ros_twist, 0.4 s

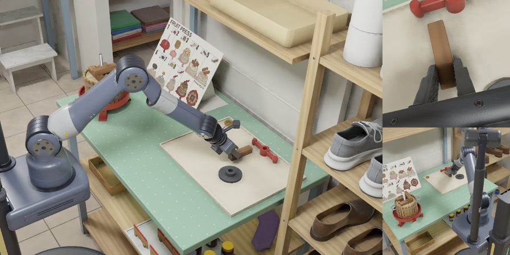R 696 -227 883, 62 -3 -78, -3 -100 1, 24. Base. Camera -313 -1351 2093, 47 66 -59, 82 -57 2

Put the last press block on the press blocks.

twist: {linear: {x: -0.005, y: 0.044, z: 0.107}, angular: {x: 0.00, y: 0.00, z: 0.00}}
gripper: {position: 0.000}
cmd_vel: {linear: {x: 0.000, y: 0.000}, angular: {z: 0.000}}
